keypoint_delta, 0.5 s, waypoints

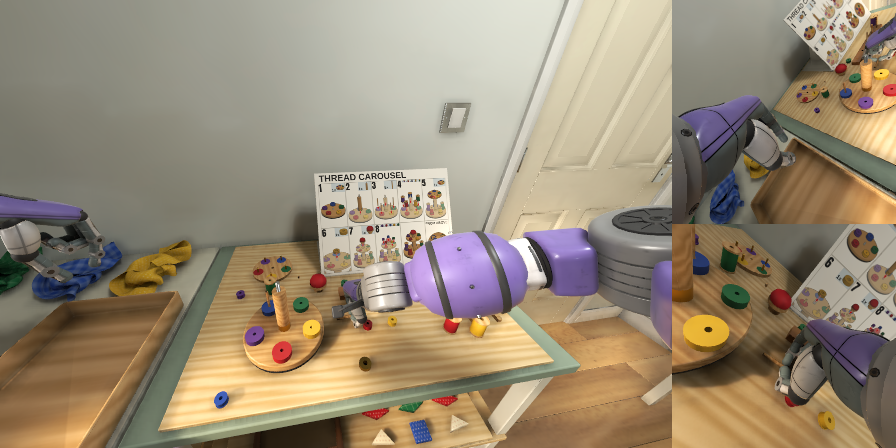R 42 455 363, 1 100 0, -25 0 97, 0, tips 18 38 105, 19 55 106, 7 43 65, -10 41 58. L -404 227 276, 0 100 0, -37 0 -93, 10, tips 15 -29 125, 15 -64 125, 6 -44 74, -10 -40 66. Base. Head -8 29. Camera 459, 0 48 88, 100 0 0

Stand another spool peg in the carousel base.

R500478500t500503499i500498500m500501499r500500499 L500500500498500496502500504i500500500m500500500r500500500 B500500500
